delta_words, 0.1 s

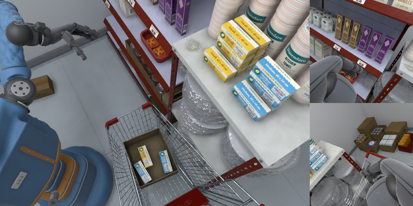R -185 554 -3, 23 48 85, 83 36 -42, 96, tips 17 -13 122, 29 106 124, 6 107 125, -18 107 121. L -255 647 542, 74 63 -23, -21 -12 -97, 96, tips 17 13 122, 29 -106 124, 6 -107 125, -18 -107 121. Camera 1948, -2 90 43, 100 2 0

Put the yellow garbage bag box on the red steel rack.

R down 19 tipaway 0 L left 1 down 19 away 1
